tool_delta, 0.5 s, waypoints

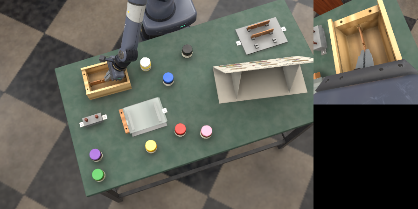R -313 1611 696, -55 82 -15, -26 0 96, 3. Base. Camera 1652, -4 94 33, 100 5 0

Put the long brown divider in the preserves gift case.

R500500501500501500515 B500500500
